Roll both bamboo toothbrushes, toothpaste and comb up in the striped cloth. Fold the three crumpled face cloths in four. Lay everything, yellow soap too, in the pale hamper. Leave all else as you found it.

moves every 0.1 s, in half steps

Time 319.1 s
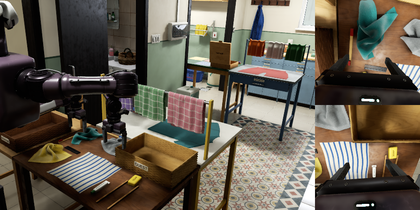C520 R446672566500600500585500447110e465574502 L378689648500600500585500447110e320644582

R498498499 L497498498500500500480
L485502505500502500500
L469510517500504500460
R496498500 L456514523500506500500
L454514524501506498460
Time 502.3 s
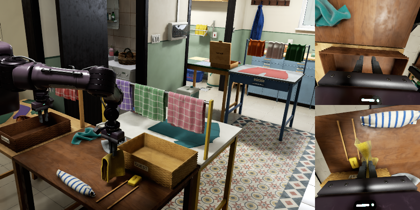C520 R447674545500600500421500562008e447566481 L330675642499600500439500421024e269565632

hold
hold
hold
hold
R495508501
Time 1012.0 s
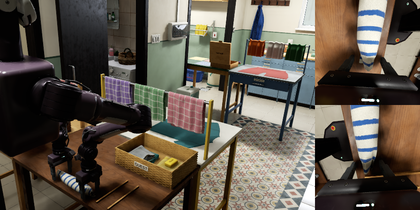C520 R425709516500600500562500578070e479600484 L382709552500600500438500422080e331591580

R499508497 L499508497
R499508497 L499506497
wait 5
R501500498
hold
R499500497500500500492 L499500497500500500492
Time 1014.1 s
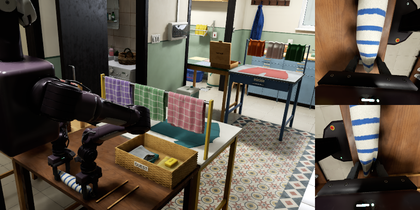C520 R424711516500600500562500578047e478601484 L382710552500600500438500422056e331592580

L501498498500500500497
R501500498
R501502498500500500492 L501498498502500501492
hold
L499500497
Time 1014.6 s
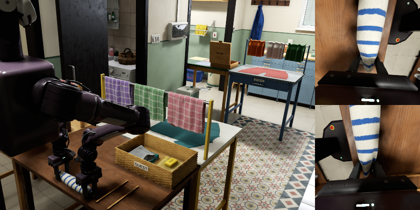C520 R424711516501600500562500578039e478602484 L382710552500600500438500422045e332592580

hold
R499500497500500500492 L499498497500500500492
hold
L501498498500500500497
R502500497
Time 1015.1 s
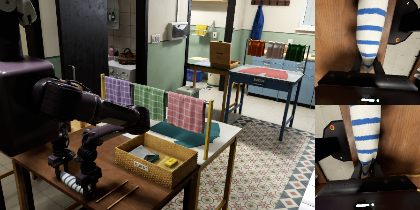C520 R424711516501600500562500578031e478602484 L382710552500600500438500422034e331592580

R501502498
L499500497
R501502498502500501492 L499500497500500500492
hold
L501498498
hold
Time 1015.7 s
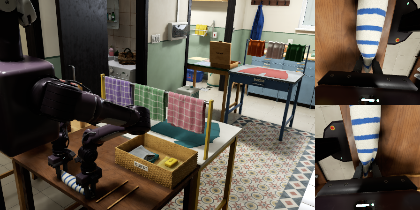C520 R424711516500600500562500578023e478602484 L382710551500600500438500422026e332592579

R501500498500500500492 L501498498501500498492
L501500498
L499500497500500500500
hold
R499502497500500500494 L499498497500500500493
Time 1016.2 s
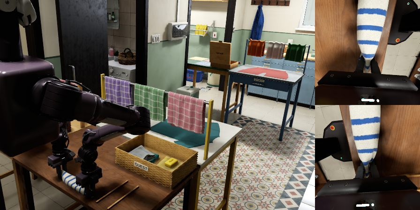C520 R425711516500600500562500578015e478602484 L382710552500600500438500422018e331592579

hold
R499500497500500500497 L501500498500500500497
hold
R499500497500500500504
hold
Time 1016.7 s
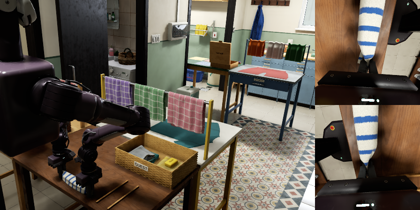C520 R424711516500600500562500578004e478602484 L382710551500600500438500422007e331592579

R499502497500500500497 L499500497502500501497
hold
R499500497500500500497 L499500497500500500500
hold
L501498498500500500497
